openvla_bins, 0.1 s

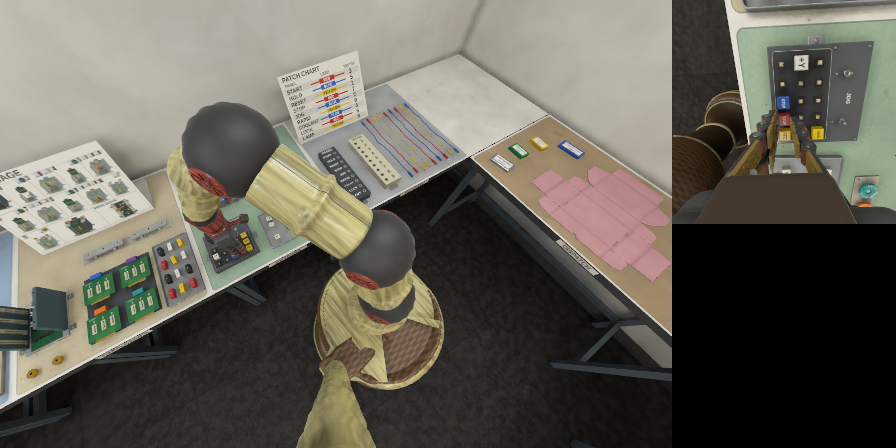R -361 91 868, 0 46 89, -51 -77 39, 19. Camera 885, 0 -45 -89

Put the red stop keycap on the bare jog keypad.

128 128 128 128 128 128 1
